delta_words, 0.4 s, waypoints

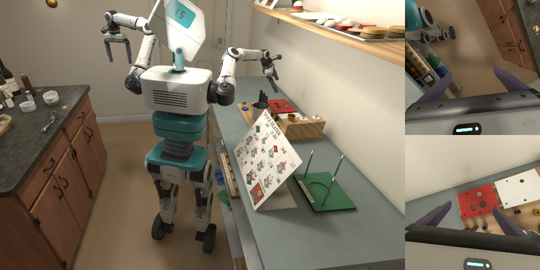R 520 639 1568, 51 85 14, -22 29 -93, 128. L -532 451 1519, 0 100 0, -96 0 27, 128. Base. Camera 835, 0 56 83, 100 1 0

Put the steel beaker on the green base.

R left 97 down 45 near 124 tipnear 4 cw 12 tipleft 25 L right 0
